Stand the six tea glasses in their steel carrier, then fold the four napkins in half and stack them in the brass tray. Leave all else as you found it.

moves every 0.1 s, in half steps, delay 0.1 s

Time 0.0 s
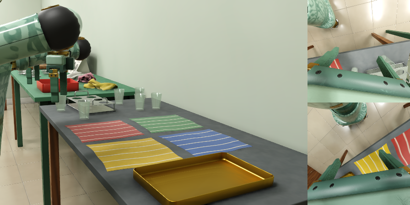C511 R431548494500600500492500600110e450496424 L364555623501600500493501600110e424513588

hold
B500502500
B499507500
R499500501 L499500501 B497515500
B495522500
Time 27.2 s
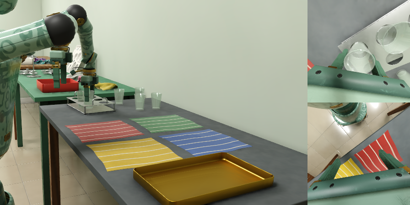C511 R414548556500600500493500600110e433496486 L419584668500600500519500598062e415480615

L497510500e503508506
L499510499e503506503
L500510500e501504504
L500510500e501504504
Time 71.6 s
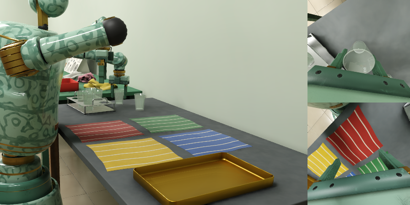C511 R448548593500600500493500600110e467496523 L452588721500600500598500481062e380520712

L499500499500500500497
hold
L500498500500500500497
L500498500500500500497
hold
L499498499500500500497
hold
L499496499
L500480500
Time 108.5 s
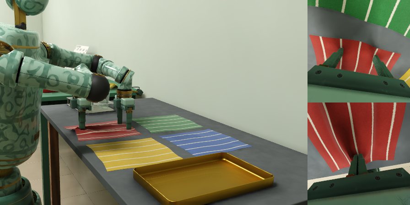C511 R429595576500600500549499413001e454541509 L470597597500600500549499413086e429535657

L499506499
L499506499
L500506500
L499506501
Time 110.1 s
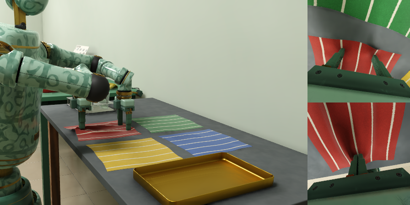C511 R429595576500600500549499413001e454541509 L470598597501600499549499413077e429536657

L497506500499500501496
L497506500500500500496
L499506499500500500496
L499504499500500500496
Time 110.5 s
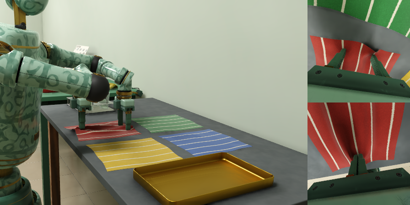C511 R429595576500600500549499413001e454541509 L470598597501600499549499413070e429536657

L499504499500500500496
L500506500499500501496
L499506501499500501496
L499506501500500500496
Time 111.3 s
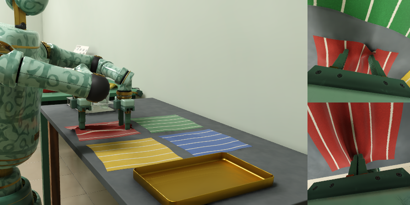C511 R429595576500600500549499413001e454541509 L470598597501600499549499413056e429536657

L500506500500500500496
hold
L500504500499500501496
hold
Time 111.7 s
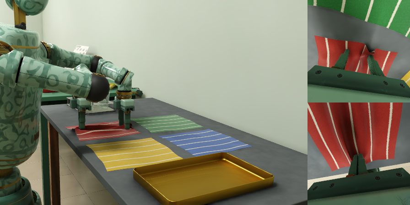C511 R429595576500600500549499413001e454541509 L470598597501600499549499413049e429536657

L497506500500500500496
hold
L499504499500500500496
hold
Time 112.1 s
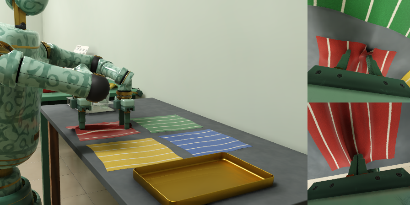C511 R429595576500600500549499413001e454541509 L470598597501600499549499413042e429536657

L499506499500500500496
hold
L500506500499500501496
hold
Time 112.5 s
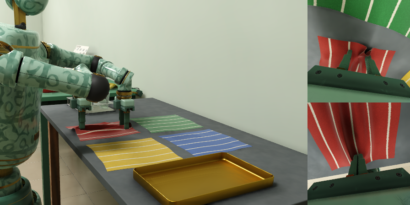C511 R429595576500600500549499413001e454541509 L470598597501600499549499413036e429536657

L499506501500500500496
hold
L499504499500500500496
hold
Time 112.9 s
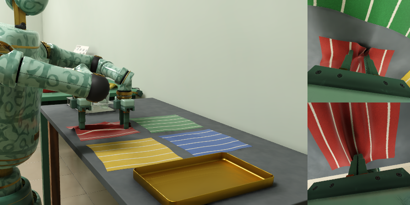C511 R429595576500600500549499413001e454541509 L470598597501600499549499413029e429536657

L499506499500500500496
hold
L499504499500500500496
hold
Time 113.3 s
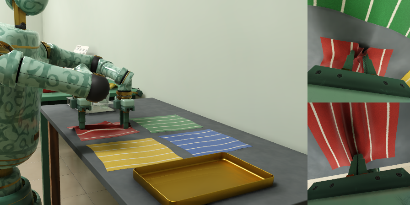C511 R429595576500600500549499413001e454541509 L470598597501600499549499413022e429536657

L499506501499500501496
hold
L499506501501500501496
hold
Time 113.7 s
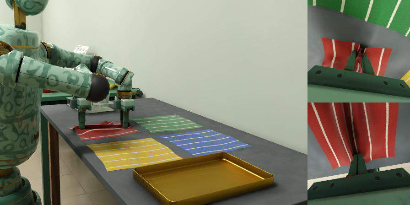C511 R429595576500600500549499413001e454541509 L470598597501600499549498413016e429536657

L499506499500500500496
hold
L499506501500498500497
hold
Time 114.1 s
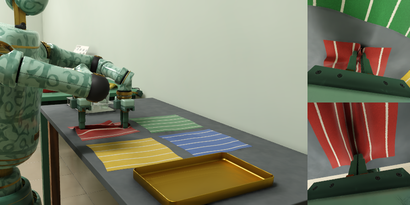C511 R429595576500600500549499413001e454541509 L470598597501600499549498413012e429536657

L499506501500500500497
R500494500 L499502501500500500497
R500486500 L499494501501500501497
R500476500 L499482501501500501497
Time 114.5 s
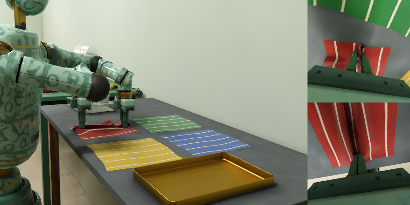C511 R429594576500600500549499413001e454540509 L470598597501600499549499413011e429536657

R499466499 L500468500
R499460499 L500460500500500500497
R499458499 L500460500
R497458500 L500460500
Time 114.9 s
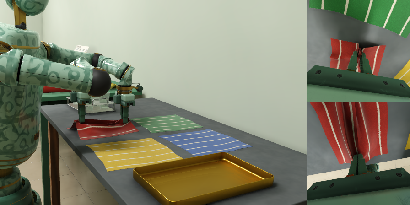C511 R429586576500600500549500413001e456535509 L470590597501600499549499413010e429531658

R497458500 L500460500
R499458499 L501460501
R499458499 L500462500
R499458499 L500462500
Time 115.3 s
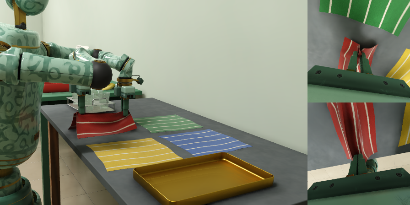C511 R429578576500600500549500413001e456530510 L470583597501600499549499413010e430528658

R500458500 L500460500
R499458499 L500460500501500501500
R499458499 L500462500
R497458500e499480504 L501462501
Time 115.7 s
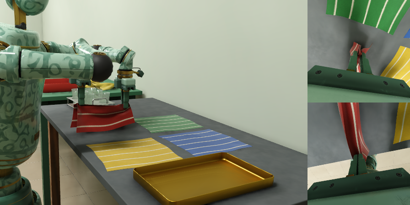C511 R429568576500600500549500413001e457522510 L470573597500600500549500413010e430521658

R497458500 L501460501
R499462499 L500464500
R499466499 L500470500
R499474499 L500476500
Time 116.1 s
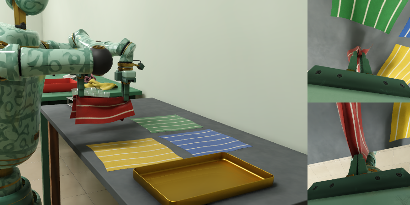C511 R429560576500600500549500413001e456519511 L471567598500600500549500413010e430518658

R497480500 L499480501
R500488500 L499488499
R500494500 L500494500
hold
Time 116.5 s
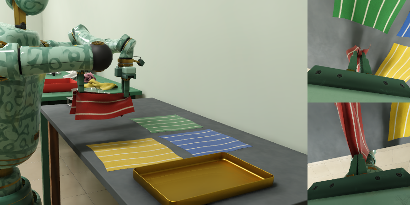C511 R429557576500600500549499413001e456516511 L471563598500600500549500413010e430515658

hold
L499500499
hold
hold
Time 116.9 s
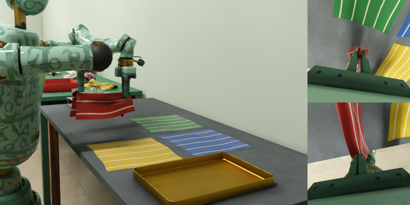C511 R429557576500600500549499413001e456516511 L471563598500600500549500413010e430515658

L499500499
hold
hold
hold
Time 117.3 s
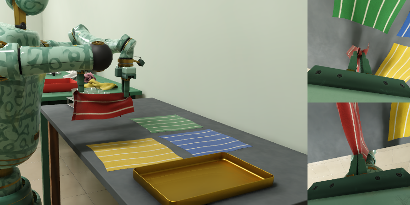C511 R429557576500600500549499413001e456516511 L471563597500600500549500413010e430515658

hold
hold
hold
hold
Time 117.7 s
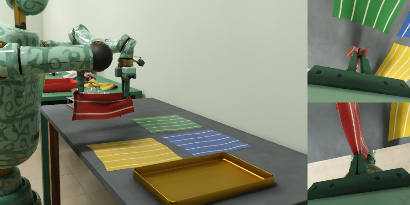C511 R429557576500600500549499413001e456516511 L471563597500600500549500413010e430515658

hold
hold
hold
hold
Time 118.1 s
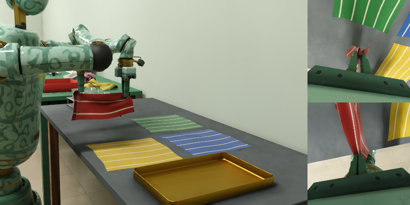C511 R429557576500600500549500413001e456516511 L471563597500600500549500413010e430515658

hold
hold
hold
hold
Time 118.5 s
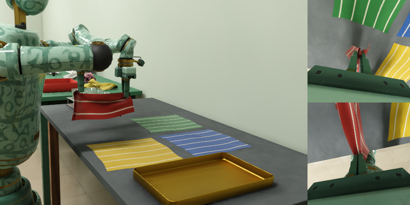C511 R429557576500600500549499413001e456516511 L471563597500600500549500413010e430515658

hold
hold
B502498500
B504495500
B506491500
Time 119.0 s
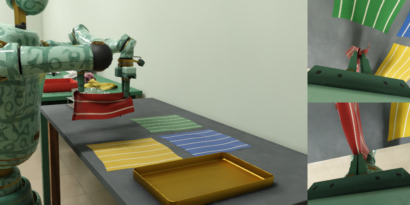C511 R429557575500600500549499413001e457516511 L471563597500600500549500413010e431515658

B507489500
B509486500
B512484500
B514481500
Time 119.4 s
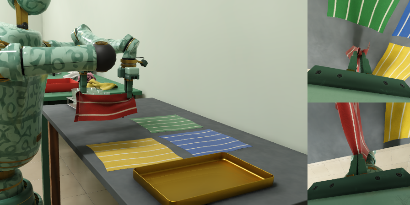C511 R433557570500600500549499413001e460516506 L475563592500600500549500413010e434515653

B515478500
B516476500
B518474500
B520472500
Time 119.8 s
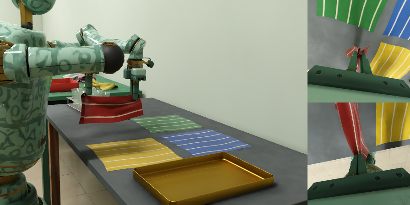C511 R440557561500600500549499413001e467516498 L482563583500600500549500413010e441515645

B521470500
B522469500
B522468500
B523466500
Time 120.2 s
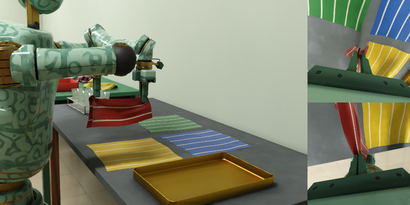C511 R450557549500600500549499413001e477516486 L492563571500600500549500413010e451515633

B524465500
B525465500
B525464500
B525464500
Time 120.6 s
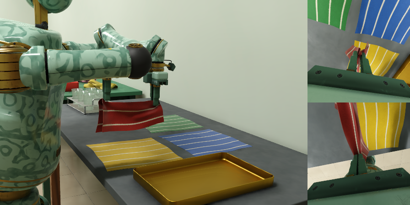C511 R463557533500600500549499413001e491516468 L505564555500600500549500413010e465515615

B525464500
B525464500
B525464500
B524465500
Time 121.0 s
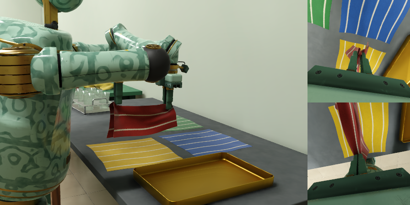C511 R473557520500600500549499413001e500516457 L515563542500600500549500413010e474515604

B524467500
B523468500
B522469500
B520470500
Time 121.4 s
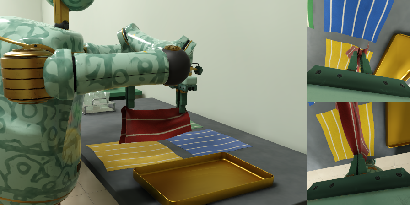C511 R485557506500600500549499413001e511516443 L527564528500600500549500413010e485515590

B519472499
B518475499
B516477500
B515479501
